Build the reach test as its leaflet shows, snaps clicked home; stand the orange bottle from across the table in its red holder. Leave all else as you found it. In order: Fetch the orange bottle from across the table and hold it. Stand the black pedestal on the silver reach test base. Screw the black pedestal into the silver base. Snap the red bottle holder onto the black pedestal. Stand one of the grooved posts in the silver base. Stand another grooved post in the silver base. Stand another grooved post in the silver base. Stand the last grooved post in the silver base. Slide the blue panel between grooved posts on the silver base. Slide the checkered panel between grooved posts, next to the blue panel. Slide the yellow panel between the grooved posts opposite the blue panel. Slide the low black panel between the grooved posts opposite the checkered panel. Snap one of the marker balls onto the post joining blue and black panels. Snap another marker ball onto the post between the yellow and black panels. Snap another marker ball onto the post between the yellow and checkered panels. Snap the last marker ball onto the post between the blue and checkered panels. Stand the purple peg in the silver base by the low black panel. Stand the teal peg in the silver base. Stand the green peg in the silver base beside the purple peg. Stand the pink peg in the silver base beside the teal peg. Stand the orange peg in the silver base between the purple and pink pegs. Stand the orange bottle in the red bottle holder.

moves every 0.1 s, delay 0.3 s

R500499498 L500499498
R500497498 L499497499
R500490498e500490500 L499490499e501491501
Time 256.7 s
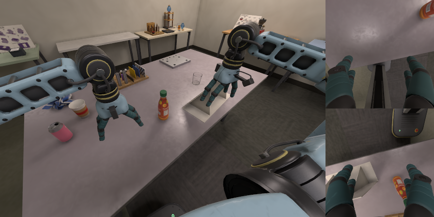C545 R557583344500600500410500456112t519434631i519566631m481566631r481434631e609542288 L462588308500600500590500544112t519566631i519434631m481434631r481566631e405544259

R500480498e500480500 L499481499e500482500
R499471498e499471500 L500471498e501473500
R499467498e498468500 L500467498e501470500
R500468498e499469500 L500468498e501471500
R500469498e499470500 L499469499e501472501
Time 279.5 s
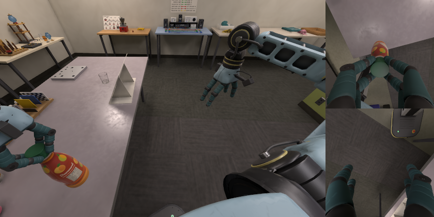C545 R558583344500600500410500456112t519434631i519566631m481566631r481434631e609542289 L422574279500600499528501596015t519516630i519484630m481487629r481512630e379543221

Li504537473m504528484r504472484 B492503496
Li504537473m504528484r504472484 B493503496
Li504537473m504528484r505472484 B493503497
Li504537473m504528484r505472484 B494502498
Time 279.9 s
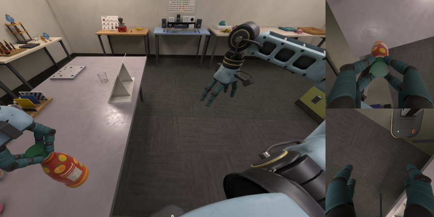C545 R558582344500600500410500456112t519434631i519566631m481566631r481434631e609542289 L422574279500600499528501596015t519516630i519484630m481487629r481512630e379543221

Li504537473m504528484r505472484 B495502498
Li504537473m505528484r505472484 B497501498
Li504537473m505528484r505472484 B497501499
Li504537473m505528484r505472484
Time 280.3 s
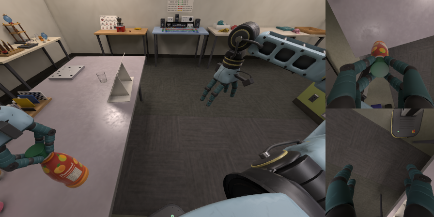C545 R558582344500600500410500456112t519434631i519566631m481566631r481434631e609542289 L422574279500600499528501596015t519516630i519484630m481487629r481512630e379543221

Li504537473m505528484r505472484
Li504537473m505528484r505472484 B500500499
Li504537473m505528484r505472484 B499501499
Li504537473m505528484r505472484 B497501499
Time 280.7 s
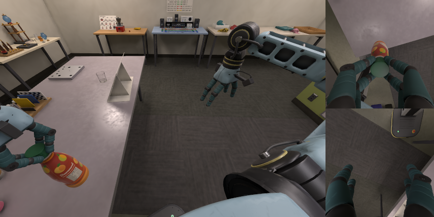C545 R558583344500600500410500456112t519434631i519566631m481566631r481434631e609542289 L422574279500600499528501596015t519516630i519484630m481487629r481512630e379543220

Li504537473m505528484r505472484 B496501498
Li504537473m505528484r505472484 B496502498
Li504537473m505528484r505472484 B495502497
Li504537473m505528484r505472484 B494502497
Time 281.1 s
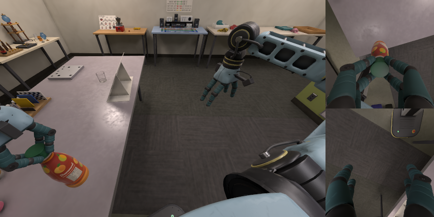C545 R558583344500600499410500456112t519434631i519566631m481566631r481434631e609542288 L422574279500600499528501596015t519516630i519484630m481487629r481512630e379543220

Lt497476488i504537473m505528484r505472484 B493503497
Li504537473m505528484r505472484 B492504497
Li504537473m505528484r505472484 B491503496
Li504537473m505528484r505472484 B491503496
